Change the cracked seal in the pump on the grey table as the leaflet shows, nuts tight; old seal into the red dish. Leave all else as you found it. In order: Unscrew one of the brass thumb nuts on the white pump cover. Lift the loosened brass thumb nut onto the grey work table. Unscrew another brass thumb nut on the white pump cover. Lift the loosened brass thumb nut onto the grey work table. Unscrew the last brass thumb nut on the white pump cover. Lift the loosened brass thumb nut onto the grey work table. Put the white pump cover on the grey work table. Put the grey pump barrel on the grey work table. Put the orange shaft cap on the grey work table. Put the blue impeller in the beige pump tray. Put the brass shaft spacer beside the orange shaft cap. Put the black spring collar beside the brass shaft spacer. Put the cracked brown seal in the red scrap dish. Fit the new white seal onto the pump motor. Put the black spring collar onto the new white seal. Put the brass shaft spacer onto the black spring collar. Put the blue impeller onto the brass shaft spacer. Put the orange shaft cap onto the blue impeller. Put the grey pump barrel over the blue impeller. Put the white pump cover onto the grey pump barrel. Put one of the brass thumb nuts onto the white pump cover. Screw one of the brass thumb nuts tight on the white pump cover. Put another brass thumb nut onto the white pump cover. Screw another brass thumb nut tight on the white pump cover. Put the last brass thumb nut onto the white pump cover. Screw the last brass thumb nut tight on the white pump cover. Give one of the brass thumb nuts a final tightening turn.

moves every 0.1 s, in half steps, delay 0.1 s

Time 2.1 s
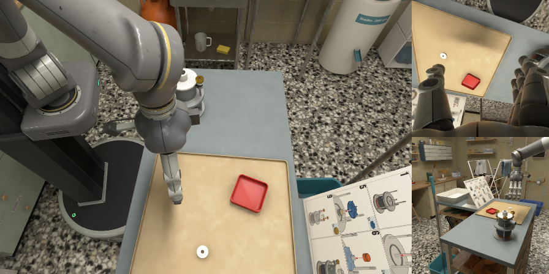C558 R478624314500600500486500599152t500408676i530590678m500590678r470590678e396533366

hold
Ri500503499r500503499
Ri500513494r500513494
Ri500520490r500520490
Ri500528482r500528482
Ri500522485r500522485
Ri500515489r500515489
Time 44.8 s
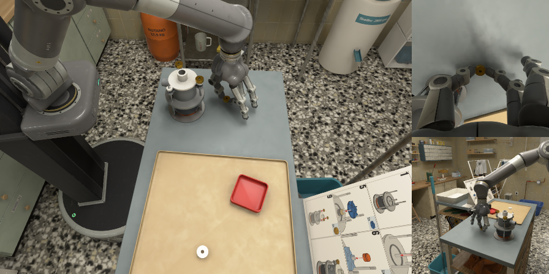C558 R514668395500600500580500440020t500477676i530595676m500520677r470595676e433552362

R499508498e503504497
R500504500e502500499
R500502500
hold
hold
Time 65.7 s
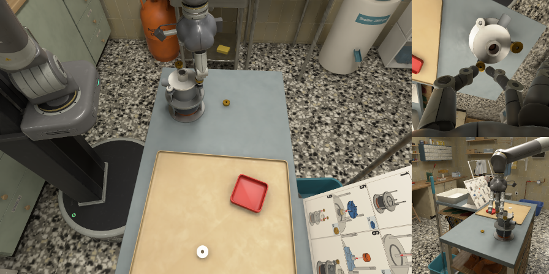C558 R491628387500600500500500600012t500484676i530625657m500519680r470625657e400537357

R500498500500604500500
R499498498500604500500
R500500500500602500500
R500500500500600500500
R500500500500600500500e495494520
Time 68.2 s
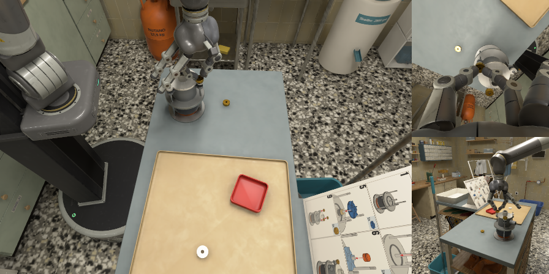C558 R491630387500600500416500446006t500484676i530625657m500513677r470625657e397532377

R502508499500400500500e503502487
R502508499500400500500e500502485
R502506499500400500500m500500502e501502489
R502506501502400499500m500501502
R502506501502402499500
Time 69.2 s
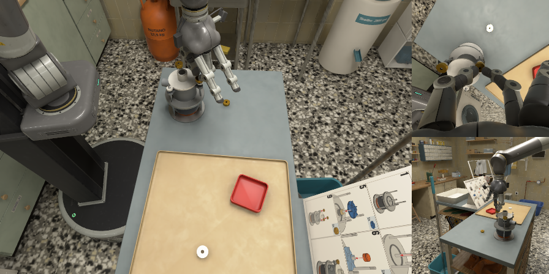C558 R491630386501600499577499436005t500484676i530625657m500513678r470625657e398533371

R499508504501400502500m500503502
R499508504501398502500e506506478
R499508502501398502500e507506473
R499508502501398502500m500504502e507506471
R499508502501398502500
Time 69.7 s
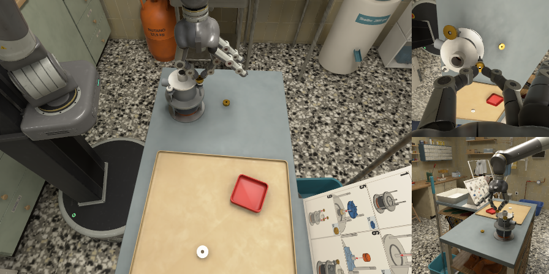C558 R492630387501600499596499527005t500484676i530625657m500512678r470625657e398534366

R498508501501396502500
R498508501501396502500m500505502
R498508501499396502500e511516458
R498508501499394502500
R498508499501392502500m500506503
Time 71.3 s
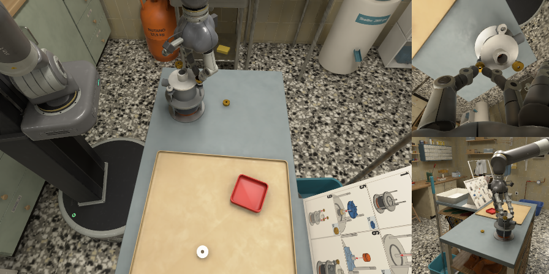C558 R491630387500600500436500577006t500484676i530625657m500513678r470625657e403542346

R500490500498588501500m500502500
R500496500498600501500m500496498
R500498500500604500500m500495497e488482539
R500498500502604499500m500496498
R500500500500602500500
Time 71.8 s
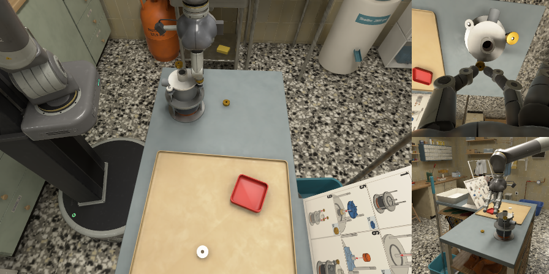C558 R491628387500600500525500597008t500484676i530625657m500515679r470625657e399536358

R500500500500602500500
R500500500499602498500e492490531
R500500500499600498500
R500500500500600500500
R500500500500598500500
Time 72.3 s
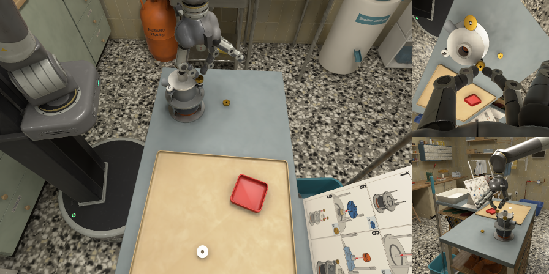C558 R491628387500600500595500532007t500484676i530625657m500514678r470625657e398534368

R500500500500598500500
R498500501502600499500e497498511
R500500500499600498500
R500500500500598500500
R501500502500594500500
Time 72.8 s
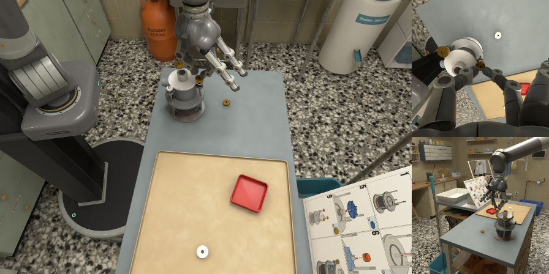C558 R491628387500600500580500440007t500484676i530625657m500514678r470625657e397533372

R500500500500594500500
R500500500500596500500
R500500500500594500500
R500500500499594498500e497498503
R500500500499596498500
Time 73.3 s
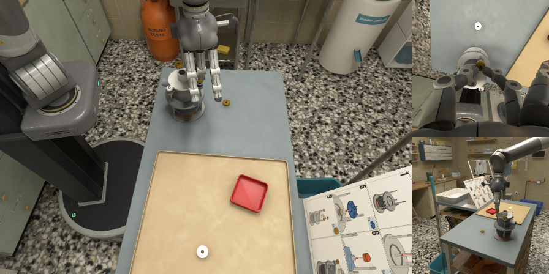C558 R491628387500600500500500400007t500484676i530625657m500514678r470625657e397532374

R499502498500596500500
R500506500500594500500
R500508500500594500500
R500508500500592500500
R500510500500588500500
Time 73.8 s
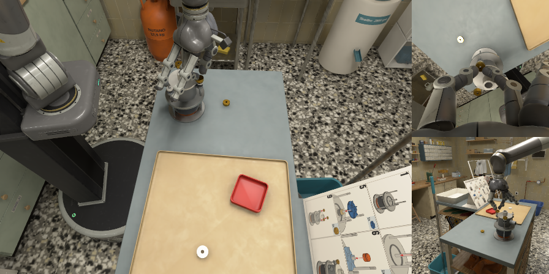C558 R491629387500600500420500441007t500484676i530625657m500514678r470625657e397532376

R500508500500534500500
R501508502500456500500
R501508502500412500500
R502508499500400500500e503502487
R502508499500400500500e502502485
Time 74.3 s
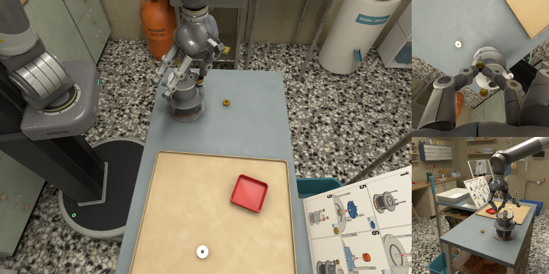C558 R491630387500600500423500436006t500484676i530625657m500513677r470625657e397532376

R502506499500402500500e503502487
R502506501502400499500m500502502
R502506499502400499500
R502506499500402500500m500502502
R502506501500402500500
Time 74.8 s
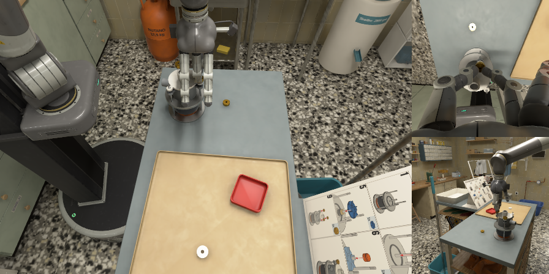C558 R491630387500600499516499401005t500484676i530625657m500513677r470625657e397532373

R502506501502400501500m500503503
R503506503502400501500e504506478
R501508502500400500500
R501508502500398500500
R499508504501396502500m500505503e508504475
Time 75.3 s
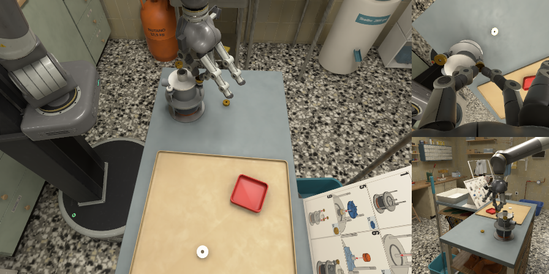C558 R491630386501600499585499447004t500484676i530625657m500512678r470625657e398533371

R499508502501396502500e508506469
R499508502501398502500
R499508502501398502500m500506503
R498508501501396504500
R498508501501394502500m500507503e512514459
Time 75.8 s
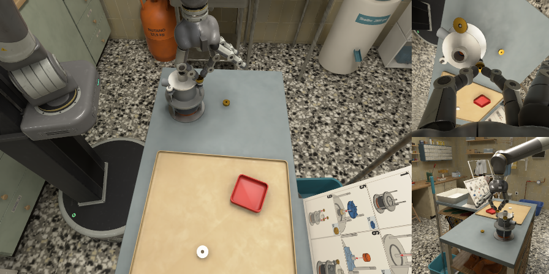C558 R492630387501600500591499541004t500484676i530625657m500512678r470625657e398534365

R498508501501392502500e512516453
R498508501499392502500e514518453
R498508501499392502500m500507503
R498508501499392502500
R498508501501392502500m500508503
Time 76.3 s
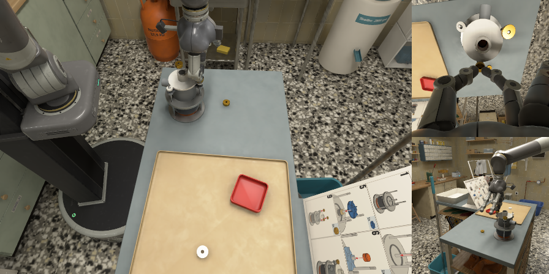C558 R491629387500600500502500600005t500484676i530625657m500512678r470625657e402539351

R498508499500392500500
R498508499500406500500e516524458
R498508501498448501500m500508503e513516473
R500508500498484501500e506506492
Rm500508503
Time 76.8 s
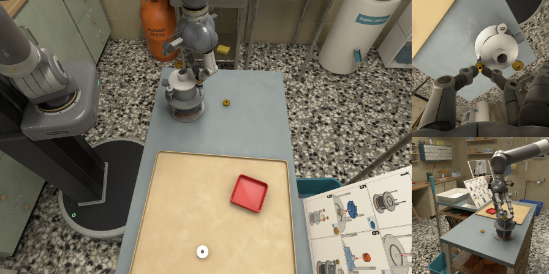C558 R491630387500600500434500575005t500484676i530625657m500513678r470625657e404543343

Rm500509503
R499504498t500494500m500516503
R499496498t500485500m500526502
R498488501500512500500m500529502
R500490500500552500500m500512500
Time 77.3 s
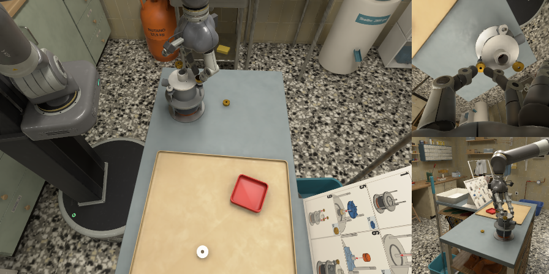C558 R491629387500600500434500575020t500480676i530625657m500523679r470625657e404543344

R500496500500588500500m500497499
R501500502500600500500m500491499
R500500500500602500500m500492499
R500500500500604500500e490484538
R500500500500604500500
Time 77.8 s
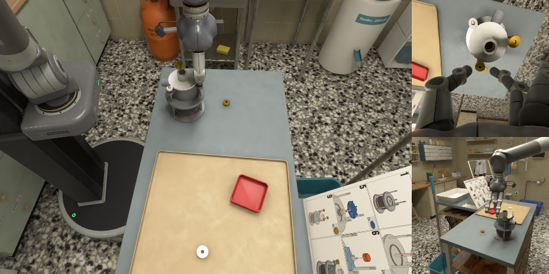C558 R491628387500600500505500600038t500470676i530625657m500531679r470625657e401538354

R500502500500602500500
R500504500500598500500
R500510500500566500500
R500516500499524498500
R499518498
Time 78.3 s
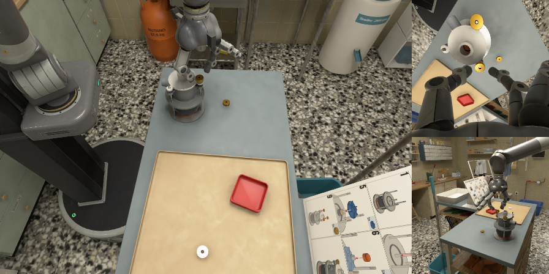C558 R491630387500600500582501557036t500469676i530625657m500529678r470625657e399535363

R500514500
R500510500
hold
hold
R500500500
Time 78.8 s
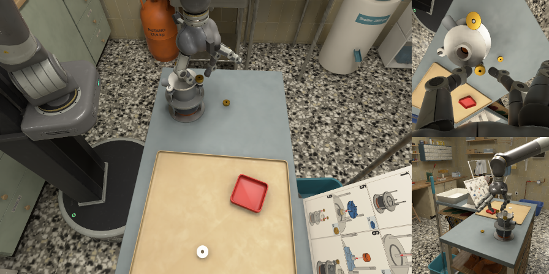C558 R491633387500600500582500558036t500469676i530625657m500529678r470625657e400535363

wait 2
Rt500502500m500497500
Rt500505500m500495500
Rm500495500
Rt500505500m500495500
Rt500505500m500495500
Rt500505500m500495500
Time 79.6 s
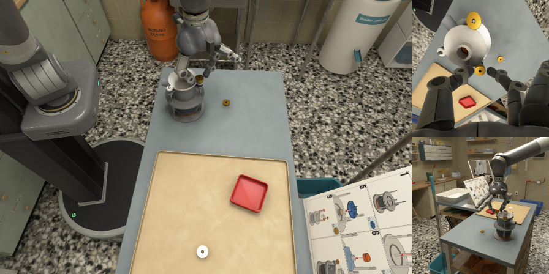C558 R491633387500600500582500558025t500474676i530625657m500523678r470625657e400535363

Rt500499500m500495500
Rt500502499m500496498r500499501
Rt500506498i500497503m500490496r500495505
Rt500511496i500493506m500486494r500493506
Ri500491508r500493506
R500500500i500492506m500486495r500492506
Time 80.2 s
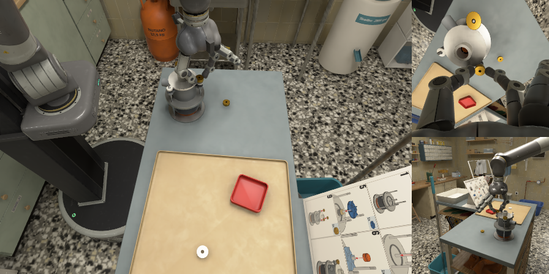C558 R491633387500600500582500558020t500477675i530619662m500520678r470619662e400535363

Ri500492506r500492506e498496515
R500500500i500493505r500492506e497492528
Rt500509497r500492505e496492530
Rr500492505e497494528
Re496496524
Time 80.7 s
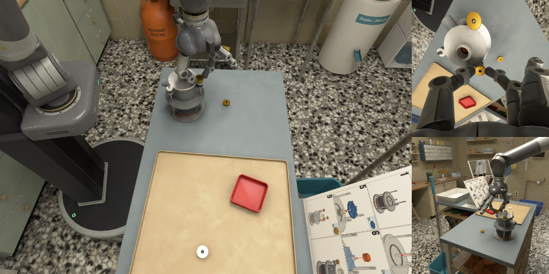C558 R491633387500600500582500558020t500477675i530606671m500520678r470607671e399534369

Ri500502499r500494503e498496521
Re500496521
Rr500495502e499498519
Rr500495502e499498519
hold
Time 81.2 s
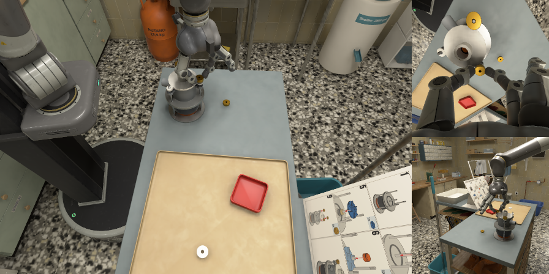C558 R491633387500600500582500558020t500477675i530608670m500520678r470599674e398533374

Rr500496502e500498515
Re499498519
R500500500500500500500
Re499500513
hold
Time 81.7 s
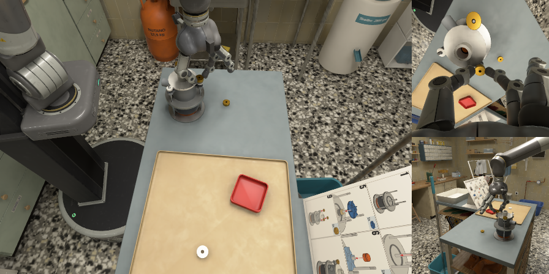C558 R491633387500600500582500558020t500477675i530608670m500520678r470595676e398532378

Re500498515
hold
Re499500513
R500500500500490500500
R500500500500454500500
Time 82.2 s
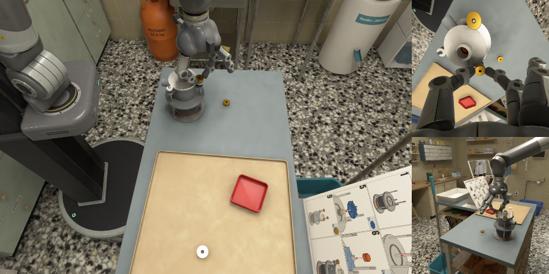C558 R491633387500600500581500559020t500477675i530608670m500520678r470595676e398532381

R500500500500420500500
R500500500500406500500
R500500500500404500500
R500500500500404500500
R498496501500416500500
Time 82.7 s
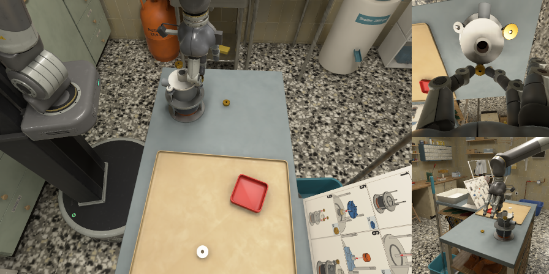C558 R491633387500600500515500599020t500477675i530608670m500520678r470595676e398532381

R500482500500450500500
R501464502
R497448505500502500500
R493442512500510500500
R483446530498516501500
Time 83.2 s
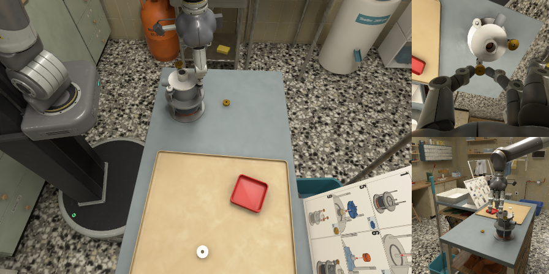C558 R490622388501600500487500599020t500477675i530608670m500520678r470595676e394531382

R472458549499522502500
R460472573501534502500
R448486591500546500500
R443496601500556500500
R444512598501560502500
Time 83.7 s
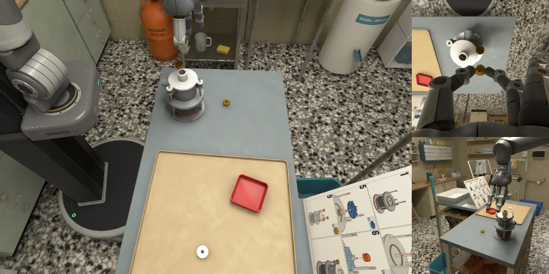C558 R480615407501600499518500598020t500477675i530608670m500520678r470595676e386530386

R459554571501562502500
R473594547502564499500
R483614530502564499500
R488620518502562499500
R494618510502554499500
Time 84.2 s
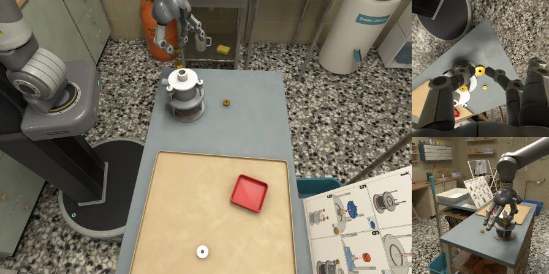C558 R471637422500600499572501570020t500477675i530608670m500520678r470595676e385530388

R497612505502546499500
R499598502502536499500
R498584501501526498500
R499566498501514498500
R501550498
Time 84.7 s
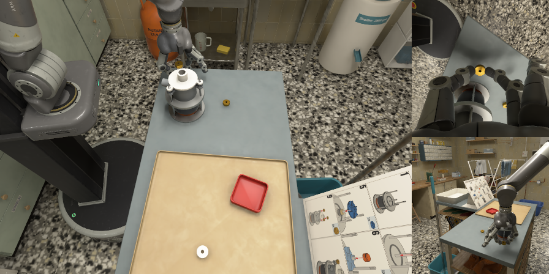C558 R470666424499600499592501539020t500477675i530608670m500520678r470595676e404534387

R499532498
R500518500
R500508500
R501504498
hold
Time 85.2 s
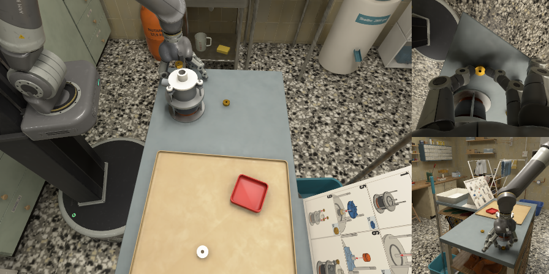C558 R470671424500600500592500540020t500477675i530608670m500520678r470595676e407535387

R500500500
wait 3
Rt500505499m500493498
Rt500499500m500499500
Rt500498500m500501500
Rt500497500m500503500
Rt500497500m500504500
Rt500494500i500505497m500507500r500509496
Rt500496500i500509494r500517491
Ri500507495r500519489
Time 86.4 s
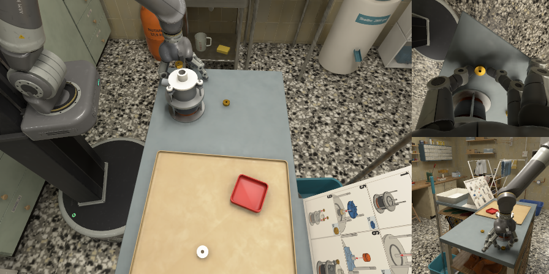C558 R470671424500600500592500540031t500471676i530610669m500526678r470599675e407535387

Ri500506495r500515490
Ri500508493r500512491
R500492500i500505496r500510491
R500476500i500510491r500508493
R499454498
